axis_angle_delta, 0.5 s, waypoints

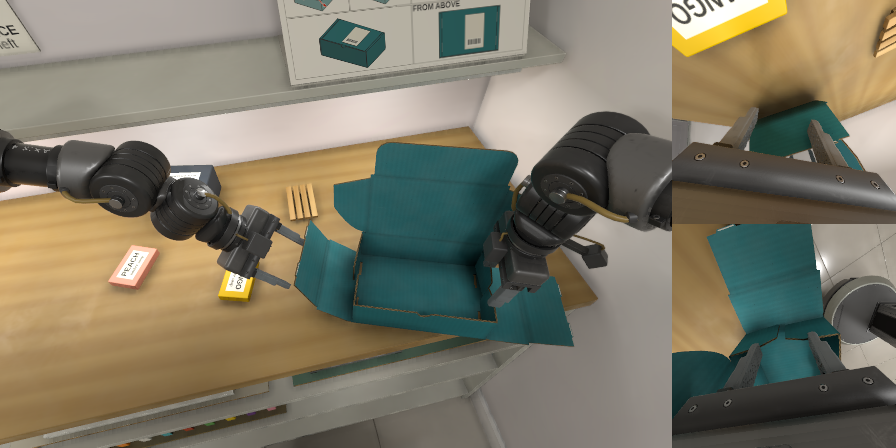R 591 -193 941, 1 5 -100, -97 -22 -2, 65. L 505 146 931, 26 -63 -73, 91 -11 41, 70. Base. Camera 226 -60 1471, 57 24 -79, 37 -93 -2

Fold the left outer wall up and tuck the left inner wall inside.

right position: 0.0 -0.2 -1.4; rotation: -0.04 1.00 -0.01 0.8; gripper: 6.6
left position: 1.1 -1.0 -0.2; rotation: 0.18 -0.79 -0.59 32.5
base: 0.0 0.0 0.0
